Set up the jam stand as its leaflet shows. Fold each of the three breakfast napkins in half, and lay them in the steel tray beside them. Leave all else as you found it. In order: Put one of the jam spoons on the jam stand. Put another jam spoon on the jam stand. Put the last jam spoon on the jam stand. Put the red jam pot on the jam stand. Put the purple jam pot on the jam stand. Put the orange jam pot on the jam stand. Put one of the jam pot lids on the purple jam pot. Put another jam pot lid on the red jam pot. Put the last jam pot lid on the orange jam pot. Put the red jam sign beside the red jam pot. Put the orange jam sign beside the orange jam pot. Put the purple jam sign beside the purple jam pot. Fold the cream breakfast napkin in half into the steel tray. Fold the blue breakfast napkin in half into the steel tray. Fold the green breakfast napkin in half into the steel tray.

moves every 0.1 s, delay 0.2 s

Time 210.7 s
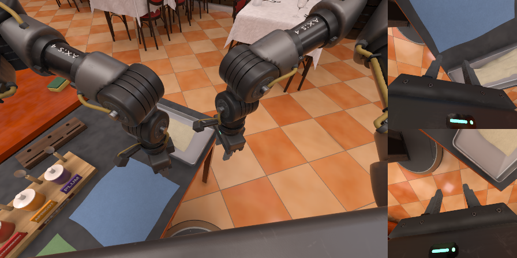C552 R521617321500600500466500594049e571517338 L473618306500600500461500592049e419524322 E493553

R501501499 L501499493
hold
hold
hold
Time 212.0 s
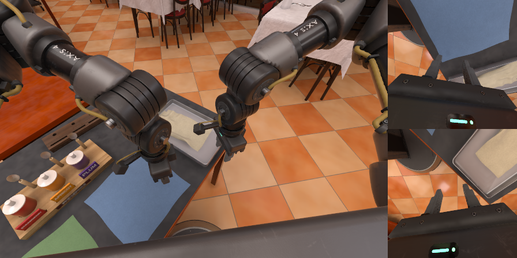C552 R521617320500600500464500593049e571518339 L474618301500600500464500593049e423523322 E493553

B500500576
B500500575
R500500500 B500500573
B500500570
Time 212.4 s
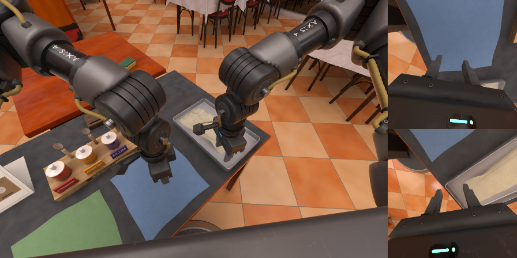C552 R521617320500600500463500593049e570518339 L474618301500600500464500593049e423523322 E493553

B500500565
B500500556
B500500547
B500500537
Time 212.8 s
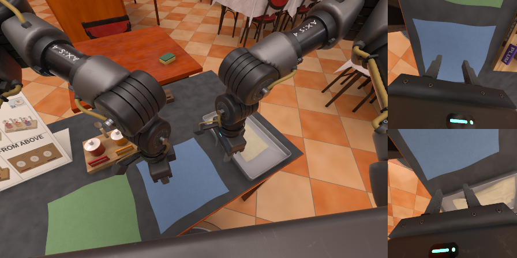C552 R521617320500600500463500593049e570518339 L474618301500600500464500593049e423523322 E493553

R502500500 B500500526
L501500500 B500500513
R502500499 L502500501
R501500499500501501500
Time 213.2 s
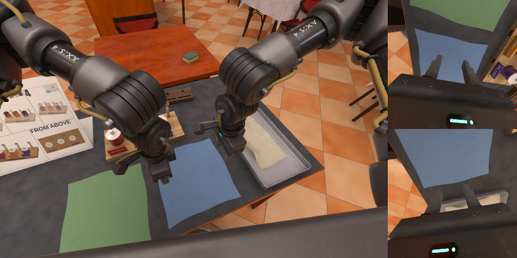C552 R521617320500600500463500593049e571518339 L474618301500600500464500593049e423523322 E493553

hold
R500500500500500500500
hold
hold
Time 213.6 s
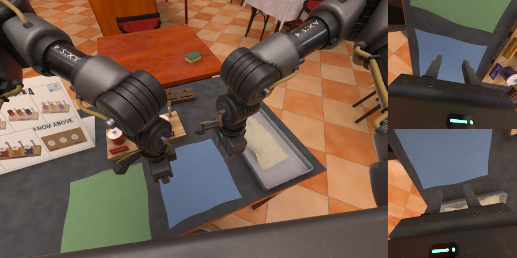C552 R521617320500600500464500593049e571518339 L474618302500600500464500593049e423523322 E493553

hold
R500507500 L500507500
R500515500 L500515500
R499522501 L500522500
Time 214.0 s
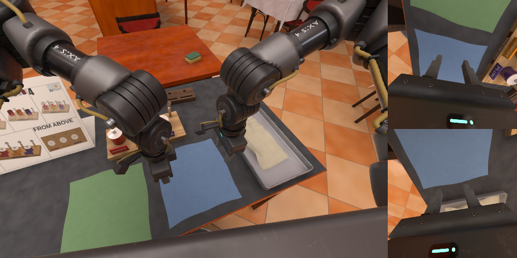C552 R521617320500600500464500593049e571518339 L474618302500600500464500593049e423523322 E493553

R499527501500499500500 L500527501500499500500
R500531500 L500531500
R500532500 L500532500
R499529500 L500529500
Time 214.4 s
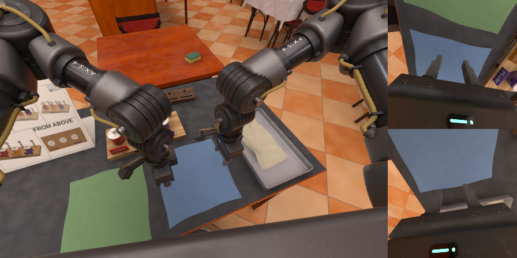C552 R521628320500600500463500593049e569530342 L474629302500600500463500593049e425535325 E493553

R499525500 L500525500
R500520500e497517502 L500521499500499500500
R500517500500499500500e496513501 L499517499
R499511500e498508501 L500511500
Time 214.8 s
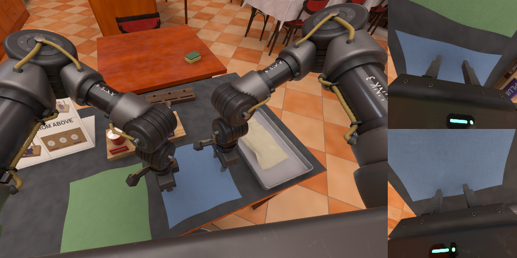C552 R521640320500600500463500593049e567539344 L475640302500600500464500593049e426544326 E493553

R500507499 L500506501
L500503500
R500503500500500500497 L500503500500500500497
hold
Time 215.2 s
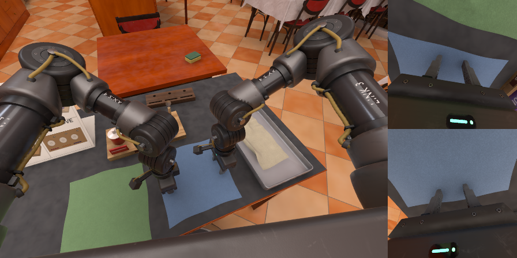C552 R521645321500600500462500592049e566543344 L474645302500600500463500593049e426549326 E493553

hold
hold
hold
hold
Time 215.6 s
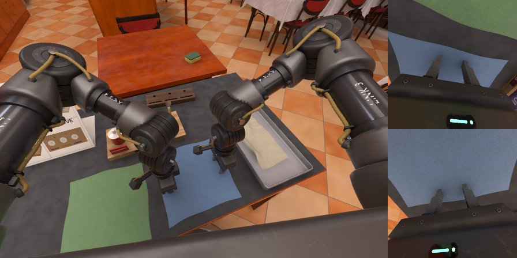C552 R521645321500600500462500592047e566543345 L474645302500600500463500593047e426549326 E493553

R500503500500500501495 L500503500500500499495
hold
L500503500500500500500
hold
R500503501500500500495 L500503500500500500496
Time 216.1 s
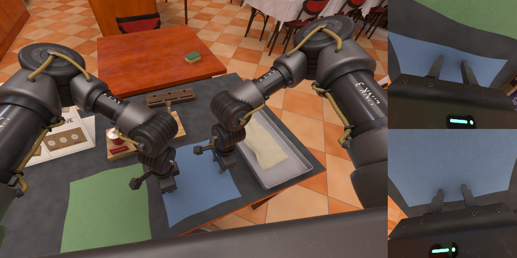C552 R521645321500600500462500592043e567543345 L474645302500600500462500593043e425549326 E493553

hold
hold
hold
R500503501500500500495 L499503501500500500494
hold
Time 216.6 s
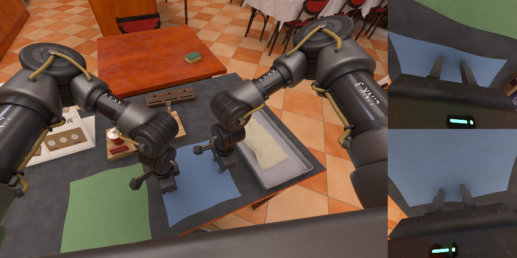C552 R521645321500600500462500592039e566543345 L475645302500600500463500593039e426549326 E493553

hold
hold
R500503500500500500496 L500503501500500500496
hold
hold
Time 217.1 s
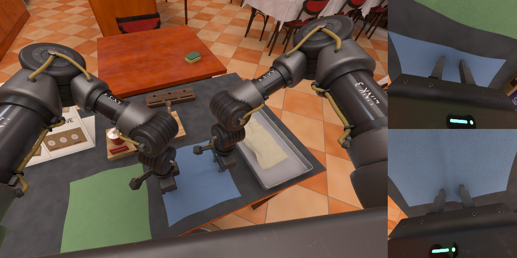C552 R521645321500600500462500592034e566543345 L474645302500600500463500593034e426549326 E493553

hold
R500503501500500501494 L500503500500500500495
hold
hold
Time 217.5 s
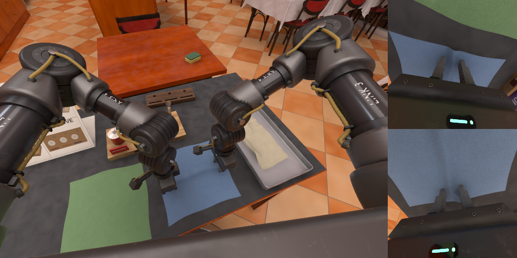C552 R521645321500600500462500592026e566543345 L475645302500600500463500593027e426549326 E493553

hold
R500503501500501500496 L499503501500500500495
hold
hold
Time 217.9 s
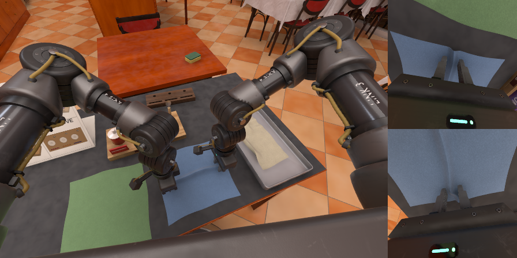C552 R521645321500600500462500593023e566543345 L475645302500600500463500593023e426549326 E493553

hold
R500503501500500500495 L499503501500500500495
hold
hold
hold
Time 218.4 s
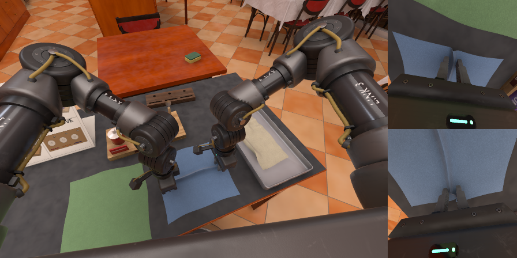C552 R521645321500600500462500593019e566543345 L474645302500600500463500593018e426549326 E493553

R500503501500500500495 L500503500500500500495
hold
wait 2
R501503501500500500495 L499503500500500500496
hold
